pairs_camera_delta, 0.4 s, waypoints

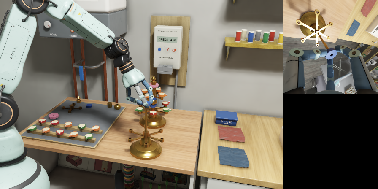R 16 35 1104, 46 87 17, 80 -33 -50, 28, tips 0 -20 133, 20 10 149, -20 10 148. Base. Camera 676, 0 -93 -38

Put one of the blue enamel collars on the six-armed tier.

position x=+0 y=+66 z=+27 grip=-15 thumb thumb_x=+0 thumb_y=+2 thumb_z=+0 index index_x=-10 index_y=-3 index_z=-4 middle middle_x=+11 middle_y=-4 middle_z=-4 | base forward=+0 left=+0 turn_left=+0.0
